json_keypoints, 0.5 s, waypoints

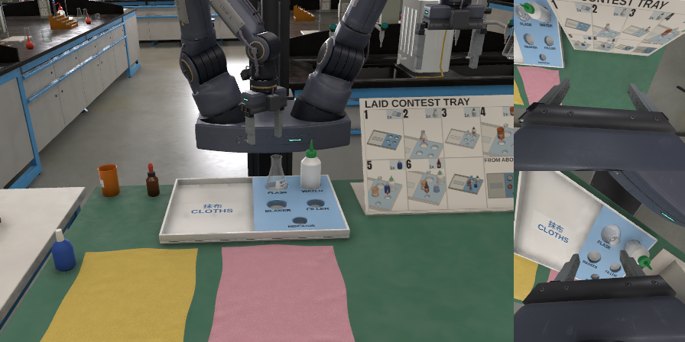R 308 -30 983, 0 1 -100, -58 81 0, 76. L 437 361 1187, 0 0 -100, 0 100 0, 110. Base. Camera 1477 -69 1404, -91 1 -41, 2 100 -2
{"right": {"points": [307.5, -31.0, 1103.0, 335.5, -69.3, 982.8, 279.9, 8.7, 983.2]}, "left": {"points": [437.6, 361.1, 1307.3, 437.4, 425.9, 1187.2, 437.4, 295.9, 1187.5]}, "base": [0.0, 0.0, 0.000]}

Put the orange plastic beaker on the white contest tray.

{"right": {"points": [321.7, -227.5, 1076.0, 338.5, -272.3, 956.0, 305.6, -182.3, 956.0]}, "left": {"points": [437.4, 360.3, 1307.6, 437.3, 425.2, 1187.5, 437.3, 295.2, 1187.6]}}
